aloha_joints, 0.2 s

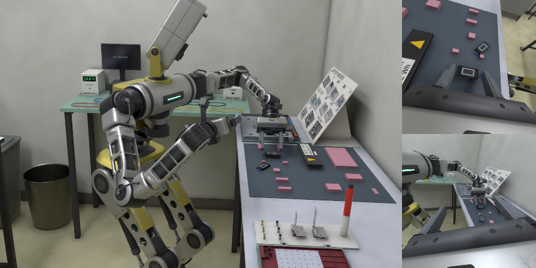R joints 34 24 -6 110 -62 88 -62, 367 -81 1008, -22 97 -8, 90 23 36, 110. L joints 94 88 -106 123 -68 36 -39, 404 232 844, 40 -65 -65, -86 -52 -1, 60. Torso joints 282. Base. Camera 1055 -1197 1415, -54 78 -32, 82 57 2
[1.637, 1.529, -1.843, 2.155, -1.183, 0.635, -0.683, 0.55, 0.594, 0.425, -0.106, 1.925, -1.083, 1.542, -1.085, 1.00, 0.282, 0.000, 0.000, 0.000]

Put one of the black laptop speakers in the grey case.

[1.621, 1.524, -1.851, 2.150, -1.185, 0.617, -0.695, 0.55, 0.594, 0.425, -0.106, 1.925, -1.083, 1.542, -1.085, 1.00, 0.282, 0.000, 0.000, 0.000]
